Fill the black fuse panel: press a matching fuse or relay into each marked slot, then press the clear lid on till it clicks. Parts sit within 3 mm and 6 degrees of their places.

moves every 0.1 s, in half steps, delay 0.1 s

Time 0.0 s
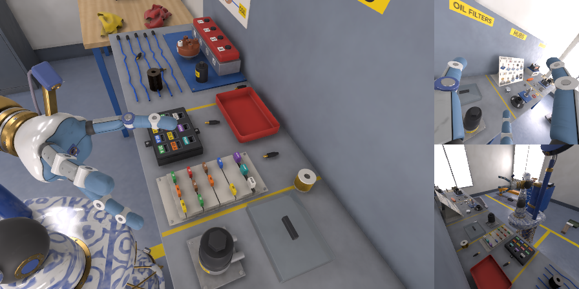C551 R479567292595508468467514407142t500418647i571541647m429541647e382560240

hold
Rt500506500i495497500m505497500
R500504502t500512500i490494500m510494500
Rt500511500i490494500m510494500
R500502502t500509499i491495499m509495499
Rt500506500i491495500m509495500
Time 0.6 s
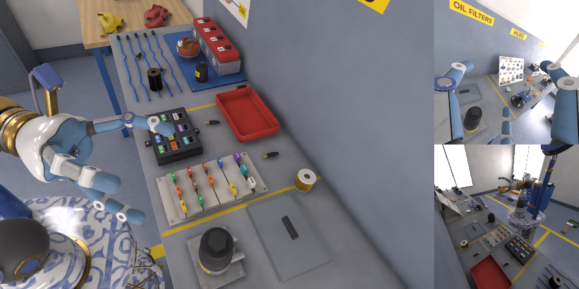C551 R479568292595508468467514407121t500431647i559534647m441534647e382560240

Rt500505500i490495500m510495500
Rt500506500i490494500m510494500
Rt500507500i490494500m510494500
Rt500508500i490494500m510494500
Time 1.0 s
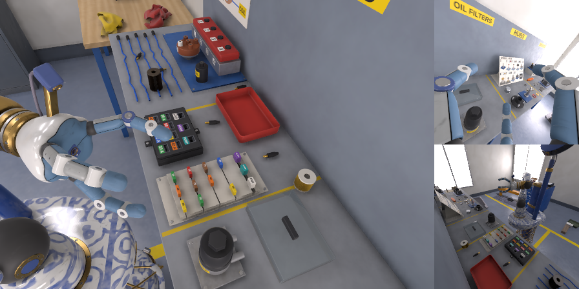C551 R479568292595508468467514407097t500439647i547527647m453527647e382560240

Rt500508500i490494500m510494500
Rt500508500i490494500m510494500
Rt500508500i490494500m510494500
R504498503500498500500t500508500i489494500m511494500
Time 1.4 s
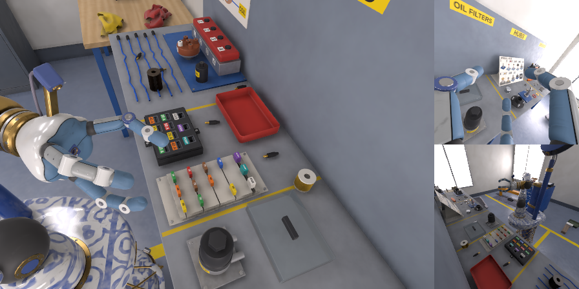C551 R479568292595508468467514407073t500449647i535520647m465520647e382560240

R509494511500494498500t500511500i489494500m511494500
R517488525501490494500t500512500i489494500m511494500e497494510
R525484538501482492500t500512500i490494500m510494500e492492517
R531478553499474490500t500512500i495497500m505497500e492492517
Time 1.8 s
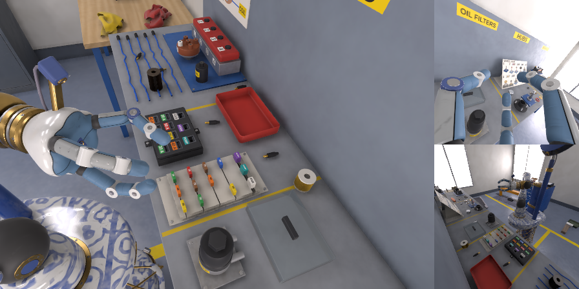C551 R483566297597504476475516404044t500463647i523513647m477513647e381559242

R535476567497468490500t500513500i496498500m504498500e493492521
R537476580495462491500t500506499i496497498m504497498e492490525
R536480592493454493500t500515493i478487488m522487488e490488527
R533490597489450494500t500504500i500499500m500499500e492486529
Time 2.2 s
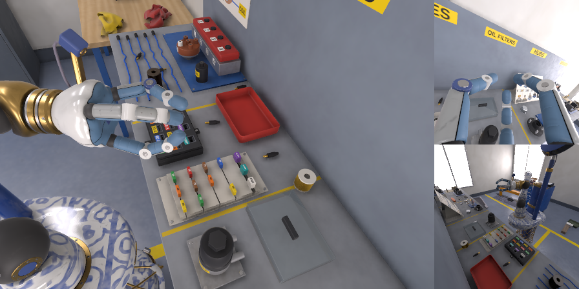C551 R491560315600498502502514401021t500476645i514508644m486508644e380556248

R526504603486446500500t500509498i491495496m509495496e494488531
R518524601481444507500t500497503i511507505m489507505e495488534
R509544592476444515500i508505503m492505503e497486536
R499566579473446522500t500496502e499484536
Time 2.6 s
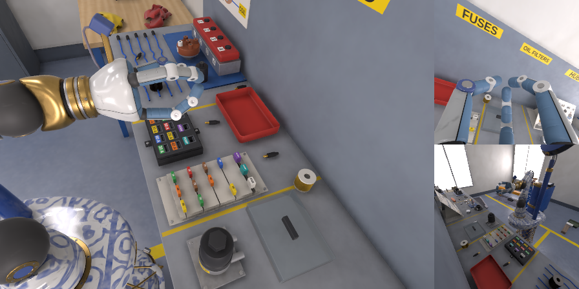C551 R495565338592505540540502408022t500479646i515509645m485509645e379552257

R490586559467448532500e503484535
R477600547457448534500e513482536
R467602552440442528500e535474539
R458602553421430517500e558466544
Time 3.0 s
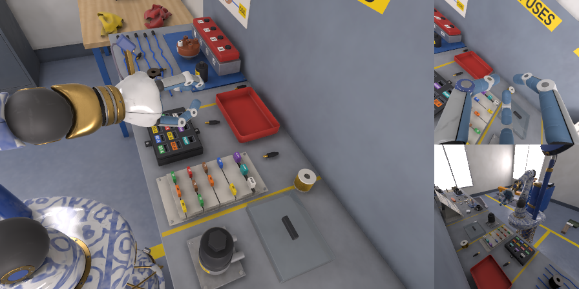C551 R490586351566540564573488432028t500478646i519511646m481511646e382548265

R458604539410424510500e574464547
R462598509410426508500e576468547
R473586478416434509500e573476544
R483568459424446510500e565482543
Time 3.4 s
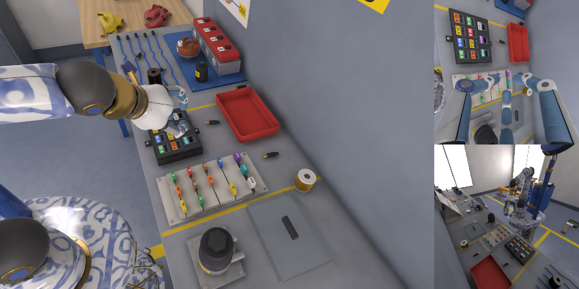C551 R481607353531581550595468494028t500478646i519511646m481511646e397542274

R493550451432456511500e557486540
R499534451444464508500
R502522458456474508500
R502512468469484506500
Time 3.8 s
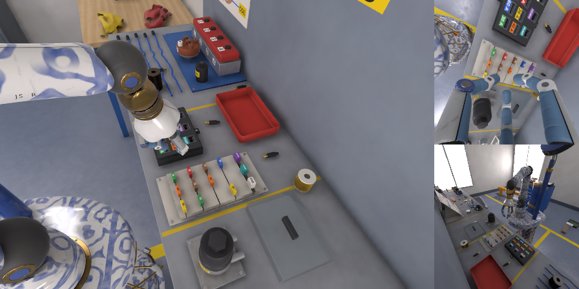C551 R479616342516597518593479531028t500478646i519511646m481511646e407540281

R502506482483492504500
hold
R500500498498500500500
hold
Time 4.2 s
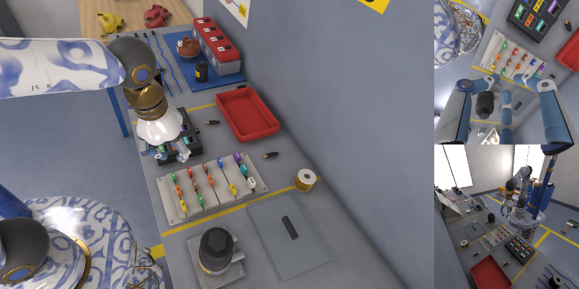C551 R480617340514598511592483536028t500478646i519511646m481511646e409539283

hold
R500516502498500502500
R500536502497500504500
R502556502495500507500
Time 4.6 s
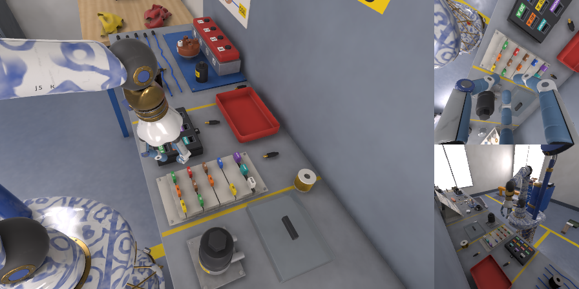C551 R480621340512599510592485536028t500478646i519511646m481511646e410539284

R502568500493500509500
R502580502493500509500
R500584502493500509500
R500576500493500509500
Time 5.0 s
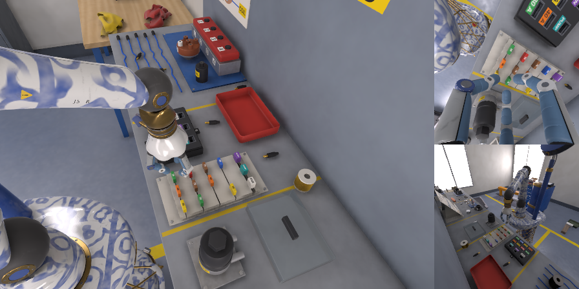C551 R480638340505600504593494537028t500478646i519511646m481511646e420540291

R500566500493500509500
R500548500
R500534500497498504500
R500516500
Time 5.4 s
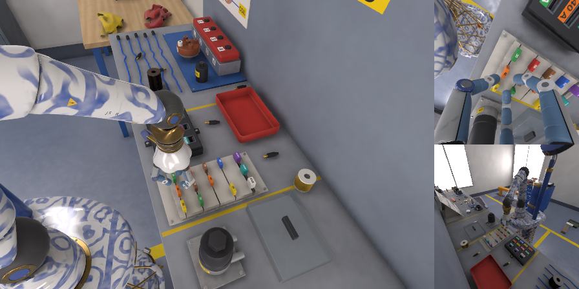C551 R480649340500600500593500537028t500478646i519511646m481511646e427541297

R502504500
hold
hold
R500510498500502500500
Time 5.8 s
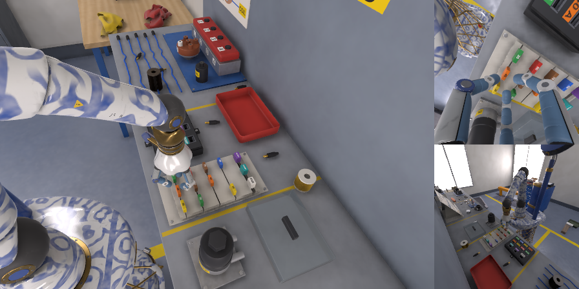C551 R480650340500600500593500538028t500478646i519511646m481511646e428541297

R502522498
R502530498
R502532498
R500530498
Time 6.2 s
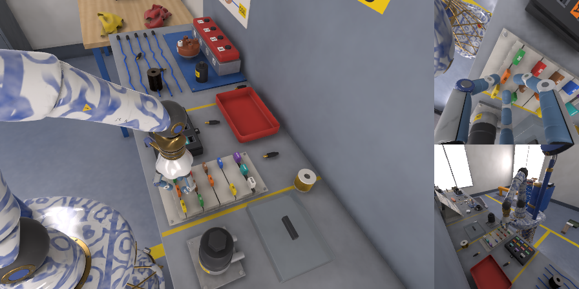C551 R480656339500600500593500537028t500478646i519511646m481511646e431542299

R500526500t500503500i498499500m502499500
R500518500t500505500i496498500m504498500
R500510500
Rt500505500i496498500m504498500
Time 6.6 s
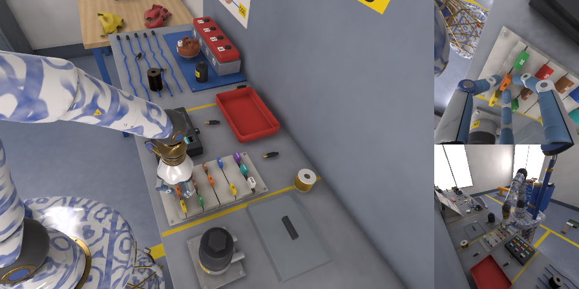C551 R480660339500600500593500537021t500482646i516510646m484509646e433543301

Rt500505500i496498500m504498500
Rt500505500i496498500m504498500
Rt500501500i496497500m504497500
Rt500509496i490493494m510493494
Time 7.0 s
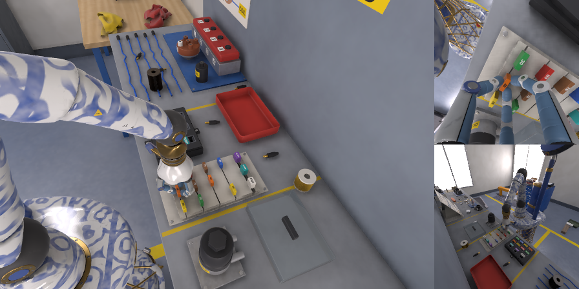C551 R480660339500600500593500537014t500486647i513508647m487508647e433543301

Rt500526483i470482475m530482475
Rt500539466i460476452m540476452
Rt500541462i462475448m538475448
R500496500t500540464i463475450m538475450
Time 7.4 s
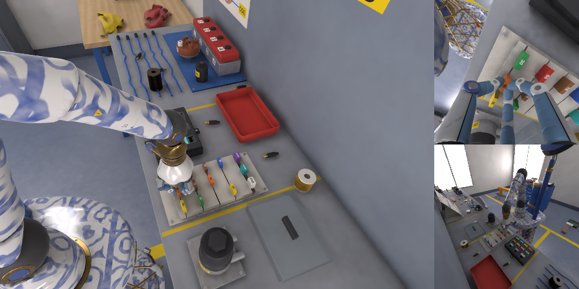C551 R480660339500600500593500537003t500489645i504507642m495507642e433543301

R500480500m537474450
R497462506t500539466
R491448523
R484446544
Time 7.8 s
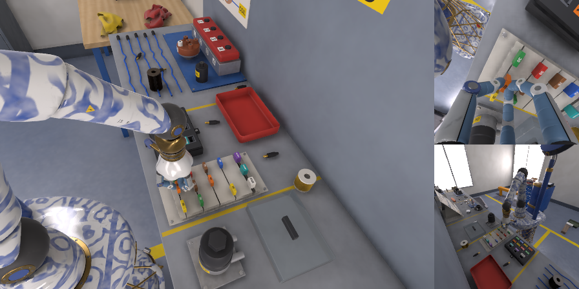C551 R479653342500600500593500537003t500489644i504507642m495507643e429542299

R474462569500500500500
R468480588
R466494596
R464498598
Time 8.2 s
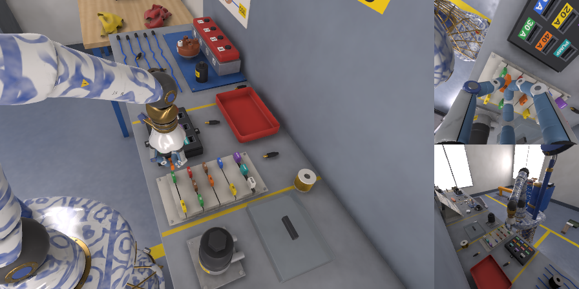C551 R473647359500600500593500537003t500489644i504507642m495507643e430543304

R464500596502500498500
R464500596
R464500596
R464500598
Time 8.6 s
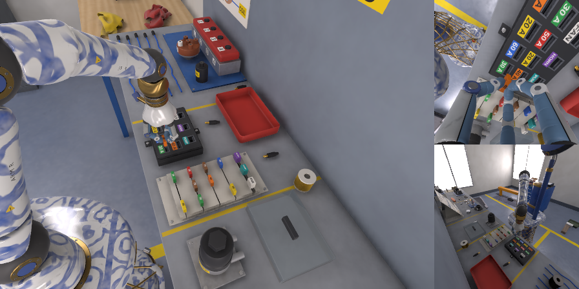C551 R465647380501600500593499537003t500489644i504507642m495507643e433547315

R464500596502500498500
R465500594
R468502584
R474504569
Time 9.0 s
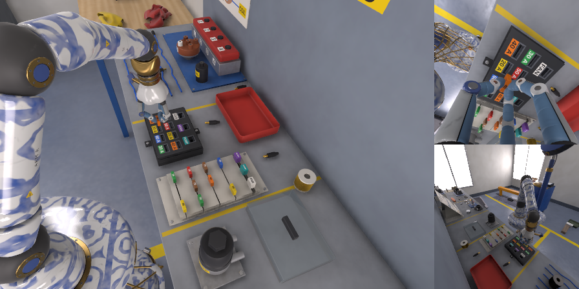C551 R457647400502600500593499537003t500489644i504507642m495507643e435554328

R481508550
R489510533
R496506516
hold
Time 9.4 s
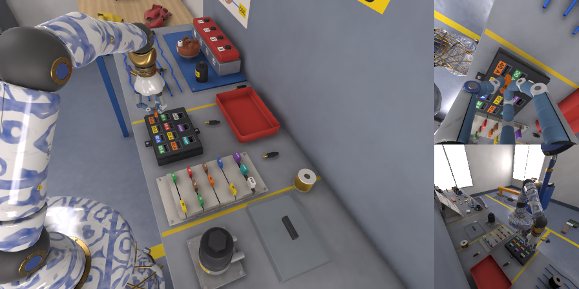C551 R455649408502600500593499537003t500489644i504507642m495507643e435558334

hold
hold
R500500500
R498502500502498500500
R498506502
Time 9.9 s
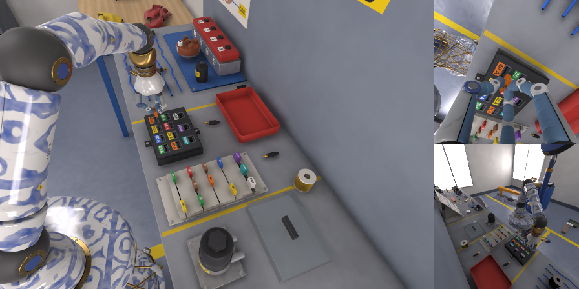C551 R454649408502600501593498537003t500489644i504507642m495507643e435557334

R498508502
R498510502
R500510500e493504507
R500512498e493504507
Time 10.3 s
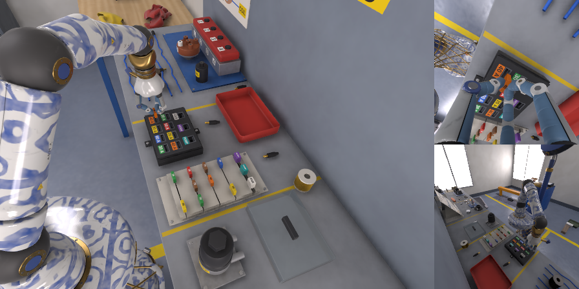C551 R454651408501600501593498538003t500489644i504507642m495507643e435558334

R500512500e499502506
R500510500e501502504
R500510500e501504504
R498512500e501504504
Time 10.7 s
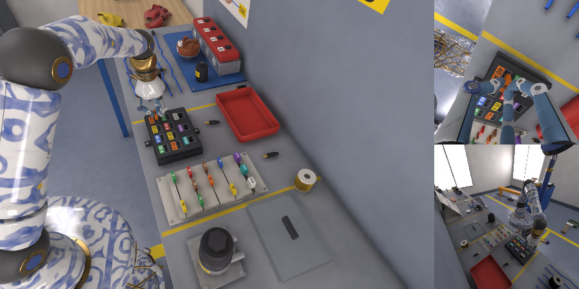C551 R454654408501600501593498538003t500489644i504507642m495507643e435559335

R500512500
R500512498
R500516498i463474451
R500518500
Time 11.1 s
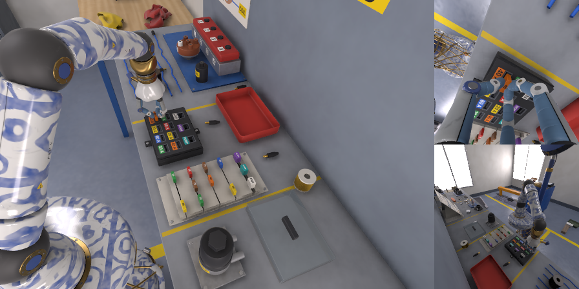C551 R454655408502600501593498538003t500489644i504507642m495507642e435559336

R500518500
R500522500498500500500
R500526500
R500528500
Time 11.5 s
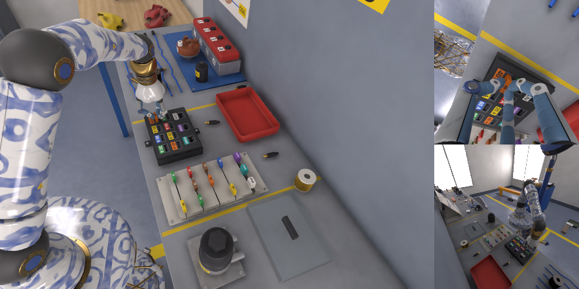C551 R454656408502600501593498538003t500490644i504508642m495508642e435559336

R500530500
R500530500
R502534500
R502500502t500537467
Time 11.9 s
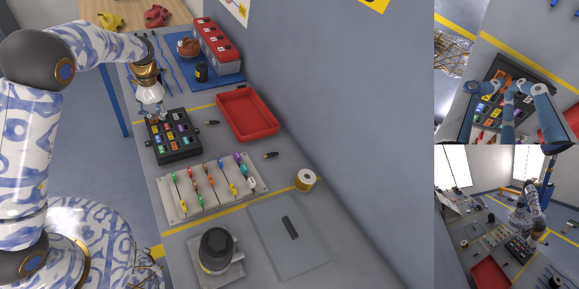C551 R454658408502600502593497538003t500490643i504508642m495508642e435560337

hold
hold
hold
hold
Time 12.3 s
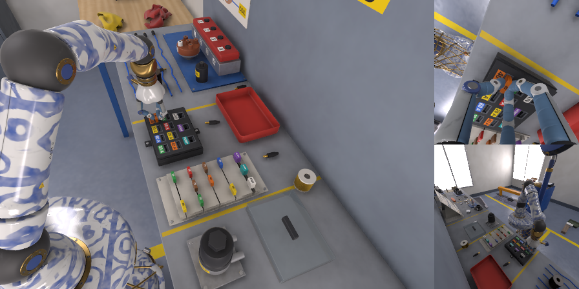C551 R454657408502600501593498538003t500490643i504508642m495508643e435560337

hold
R502502498t500525482i474481474m527480473
R502500498t500505498i494496497m506496497
Rt500499500i500500501m500500501
Rt500499500i500501500m499501500
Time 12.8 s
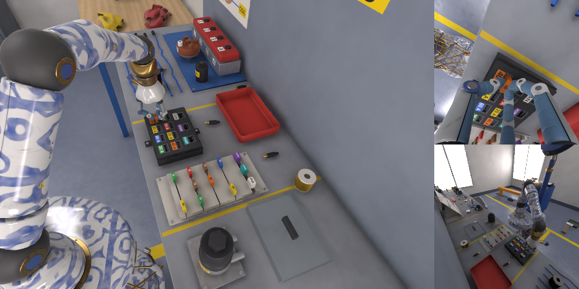C551 R454657408502600501593498538006t500488644i506509643m494509644e435559336

R500502500t500499499i500500499m499500499
Rt500499500i501500499m499500499
Rt500495500i506502500m494502500
Rt500492502i509501502m492501502
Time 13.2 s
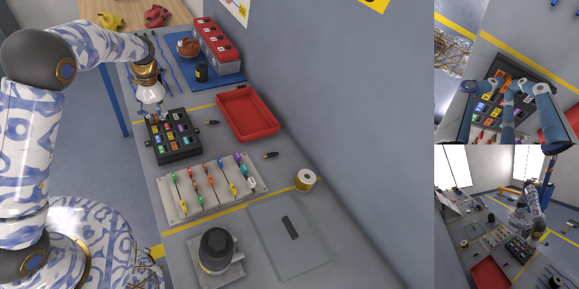C551 R454657408502600501593498538011t500485644i508510643m491510644e435559337

Rt500492502i510501503m491501503
R500498500t500496502
R500486500i504500501m496500501
R501472496t500499501i503500501
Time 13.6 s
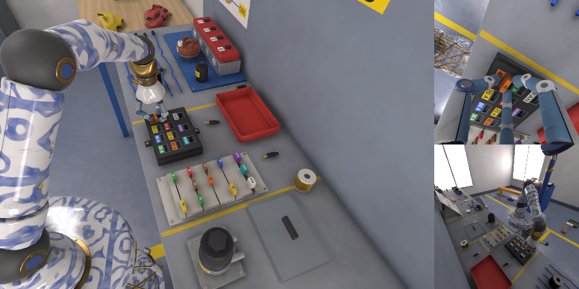C551 R454656408502600501593498538026t500478646i517511646m483511646e435559336

R507462479
R516462458
R528474431
R534490412
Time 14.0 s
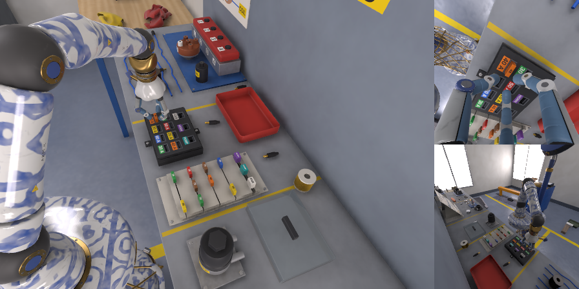C551 R457649400502600501593498538028t500478647i519511646m482511646e434553328

R536498402498500502500
R536498402
R538500402
R538500400
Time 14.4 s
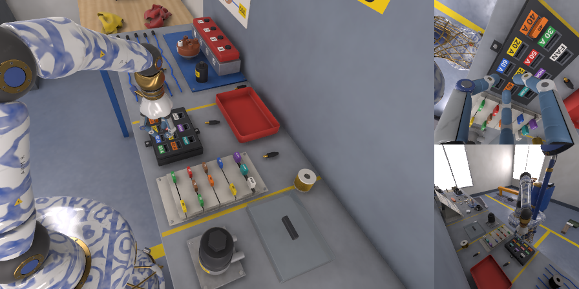C551 R465649379501600501593498538028t500478647i519511646m481511646e433546314

R538500400
R536498402
R536500402498500502500
R538500402
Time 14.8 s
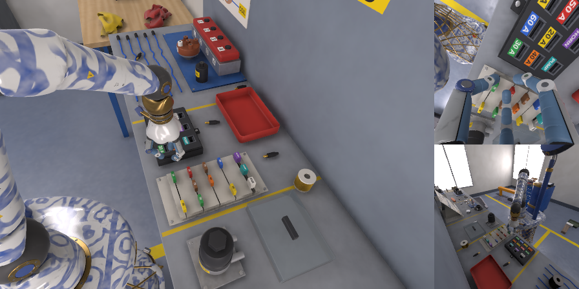C551 R474649357501600501593499538028t500478647i519511646m481511646e429543303

R538500402
R536500404
R532504412
R529510423496502501500
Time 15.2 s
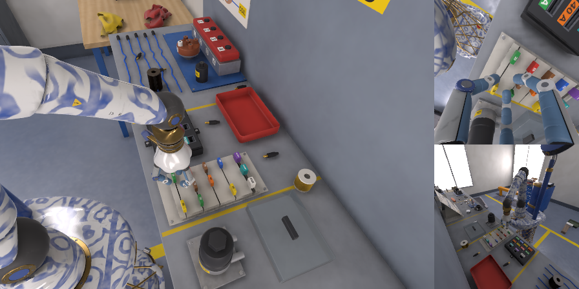C551 R481649337501600501593499538028t500478647i519511646m481511646e427541296

R522516442
R515518464498500500500
R506512483
R503504494
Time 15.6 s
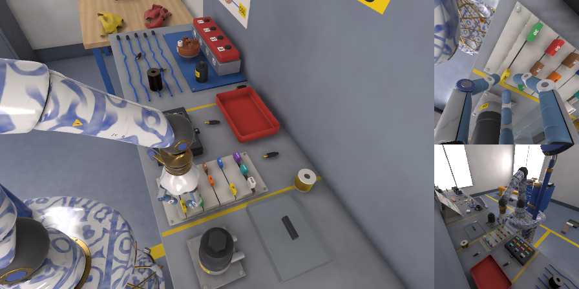C551 R485653328500600500593500537028t500478647i519511646m481511646e428541295

hold
hold
R500514502
R500528502
R502532502
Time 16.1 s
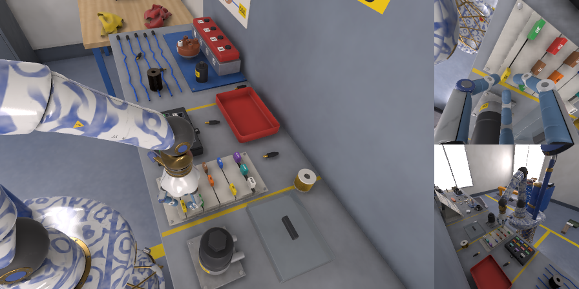C551 R485655328500600500593500537028t500478647i519511646m481511646e430542296

R500528500t500503500i498499500m502499500
R500518500t500506500i496498500m504498500
R500508500i496498500
R500502500t500506500i496498500m504498500
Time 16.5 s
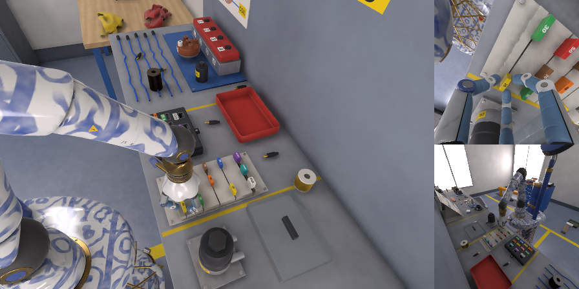C551 R485660328500600500593500537022t500482647i517510647m484509646e433542298

Rt500505500i496498500m504498500
Rt500506500i496498500m504498500
Rt500501500i499499500m500499500
Rt500518489i478487485m521487485
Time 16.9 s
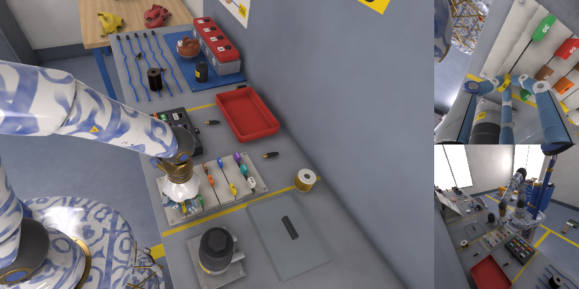C551 R485660328500600500593500537014t500486648i513509647m487508647e433542298

Rt500533474i462477462m538477462
Rt500542461i458473445m542474445
Ri463474450m537474450
R500496500t500540464i463474450m537474450
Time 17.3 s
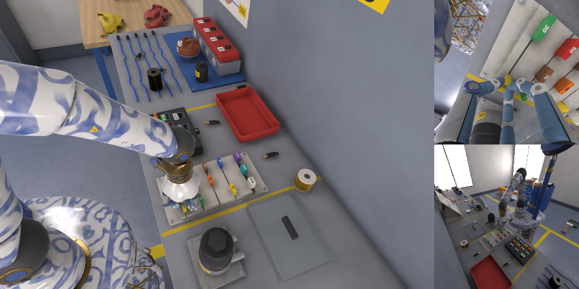C551 R485660328500600500593500537003t500489645i505508643m495508642e433542298

R500478500t500539465
R499458504
R494442517
R485436538
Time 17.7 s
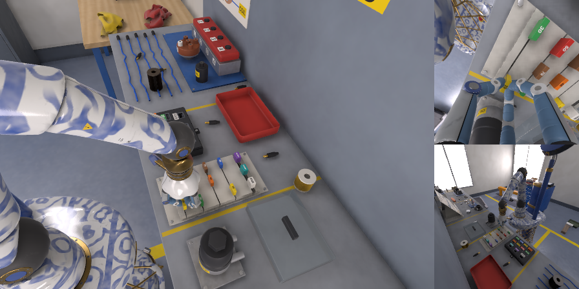C551 R485654329501600500593500537003t500490645i505508643m496508642e428541295

R475452567
R467474592
R461492604502502500500
R459498603
